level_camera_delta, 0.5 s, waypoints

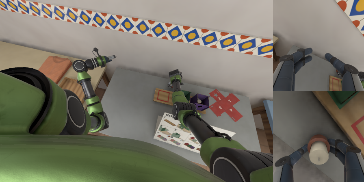R 356 883 510, 0 100 0, -80 0 -60, 48, tips 0 -33 145, 12 32 147, -12 32 147. L -183 571 557, 41 54 73, 85 -51 -11, 33, tips 0 26 145, 12 -24 146, -12 -24 146. Base. Camera 908, 0 90 44, 100 0 0

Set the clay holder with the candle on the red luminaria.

R500452500500500500485t500510499i500492499m500493499 L500500500500500500499t500500499i500500500m500499500 B500500500
